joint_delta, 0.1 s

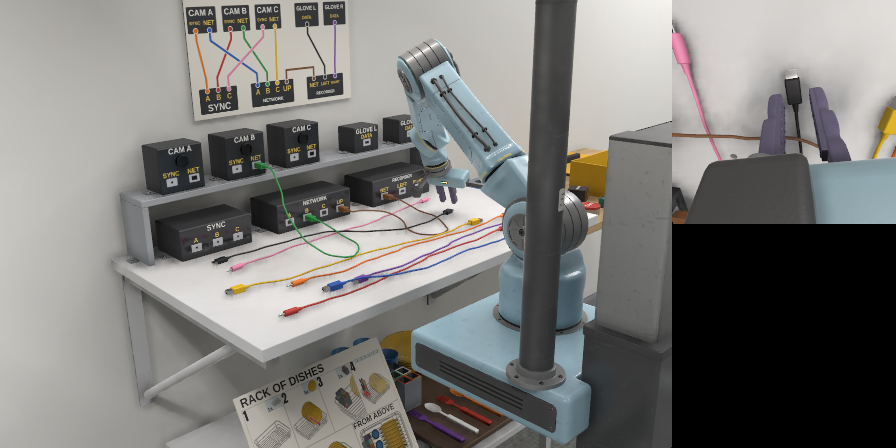R joints 3 48 -36 95 6 32 31, 573 -317 905, 10 -41 -91, -97 -24 0, 22. Torso joints 505. Base. Camera -605 1013 1401, 74 -60 -30, -64 -77 -4

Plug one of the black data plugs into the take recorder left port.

R493512492496502502512500
